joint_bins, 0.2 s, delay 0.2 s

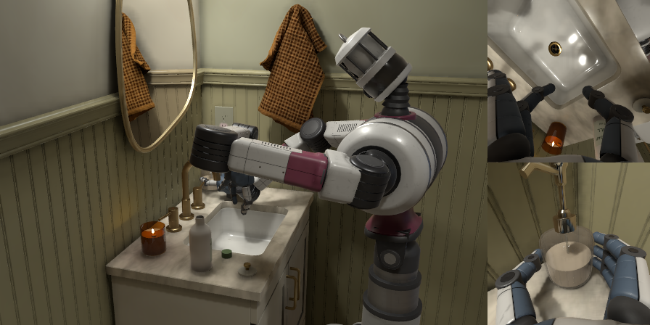R joints 89 15 45 59 6 67 45, 825 -280 199, 91 -41 -7, -41 -91 0, 74, tips 0 -48 145, 23 43 146, 0 44 146, -23 44 146. L joints 108 29 76 109 -87 -71 46, 507 52 265, 14 -13 -98, -82 53 -19, 43, tips 0 31 145, 23 -98 133, 0 -30 147, -23 -98 133. Torso joints 218. Camera -231 1289 851, 48 -82 -30, -86 -50 0

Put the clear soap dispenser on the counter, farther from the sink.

126 127 128 125 128 127 129 121 128 128 128 128 128 128 128 128 128 128 128 128 126 140 118 131 128 125 176 87 128 128 128 128 128 128 128 128 128 128 128 128 129
